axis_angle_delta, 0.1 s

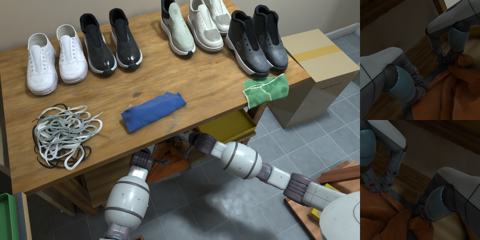R 939 95 383, 37 24 -89, 89 16 42, 0, tips 20 52 153, 30 62 155, 6 60 154. L 919 205 397, 24 -11 -96, -88 40 -26, 0, tips 22 -47 154, 30 -64 155, 6 -61 153. Base. Camera 342 345 1495, 50 -25 -83, -43 -90 1

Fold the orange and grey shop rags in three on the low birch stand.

right position: 0.0 -0.1 -0.2; rotation: -0.51 0.73 -0.45 0.1; thumb: 0.3 1.6 -0.6; index: -0.1 -1.3 -0.5; middle: 0.1 -0.4 -0.2
left position: 0.2 0.2 0.0; rotation: 0.06 -1.00 0.00 0.7; thumb: 0.3 -2.8 -1.1; index: -0.2 2.1 -0.9; middle: 0.0 0.7 -0.3
base: 0.0 0.0 0.0
